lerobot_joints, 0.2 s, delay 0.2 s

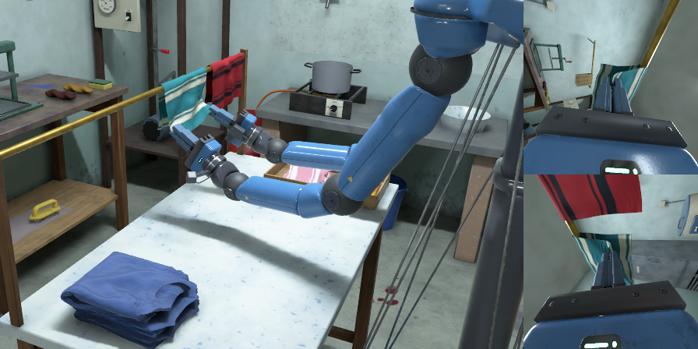R joints -7 17 71 -8 30 -83, 729 -126 254, 87 17 47, 46 6 -88, 2. L joints -15 23 60 13 39 -106, 737 68 247, 86 -9 51, -51 3 86, 8. Torso joints 670. Base. Camera -20 1345 759, 34 -85 -39, -92 -39 5
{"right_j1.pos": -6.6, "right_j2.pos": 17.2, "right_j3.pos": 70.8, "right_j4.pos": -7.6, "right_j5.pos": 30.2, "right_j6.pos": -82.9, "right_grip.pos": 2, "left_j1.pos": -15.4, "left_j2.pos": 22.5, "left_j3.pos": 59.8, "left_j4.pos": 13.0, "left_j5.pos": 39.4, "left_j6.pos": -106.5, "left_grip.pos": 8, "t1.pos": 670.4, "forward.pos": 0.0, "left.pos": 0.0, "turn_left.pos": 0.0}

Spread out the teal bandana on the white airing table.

{"right_j1.pos": -7.9, "right_j2.pos": 7.2, "right_j3.pos": 93.3, "right_j4.pos": -11.7, "right_j5.pos": 9.3, "right_j6.pos": -80.5, "right_grip.pos": 0, "left_j1.pos": -13.8, "left_j2.pos": 10.5, "left_j3.pos": 86.0, "left_j4.pos": 5.1, "left_j5.pos": 16.3, "left_j6.pos": -100.0, "left_grip.pos": 5, "t1.pos": 670.5, "forward.pos": -0.1, "left.pos": -0.1, "turn_left.pos": 0.0}
